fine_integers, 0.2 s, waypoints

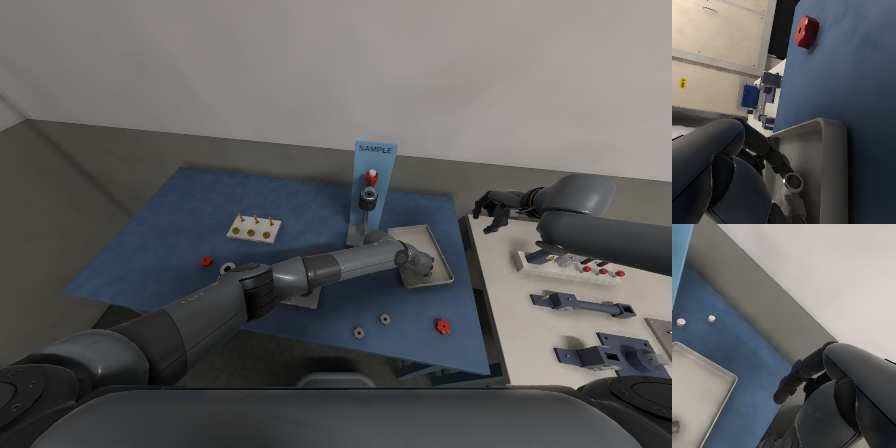R 502 -399 225, 0 0 -100, 100 1 0, 20, tips 17 21 123, 26 71 125, 6 44 75, -13 40 67. L 478 -279 22, 45 -42 -79, 56 82 -12, 19, tips 16 -21 123, 25 -68 125, 6 -44 73, -13 -40 65. Base. Head 0 52. Camera 125 -1 696, 62 0 -79, 0 -100 0
50170,-39920,22459,22144,22270,4,1957,1695,2131,12342,2572,7113,12486,560,4363,7498,-1309,4003,6652,47783,-27897,2229,6969,24313,-3904,1863,1607,-2097,12332,2547,-6846,12487,560,-4373,7261,-1312,-4002,6500,0,0,0,-4,9065

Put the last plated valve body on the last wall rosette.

50183,-39913,22462,22145,22269,1,1987,1713,2158,12338,2590,7096,12485,560,4365,7509,-1325,4017,6634,47818,-27867,2197,6973,24309,-3891,363,1807,-3497,12032,2447,-5246,12087,560,-4373,6961,-1312,-4002,6200,5,-1,1,-8,9065
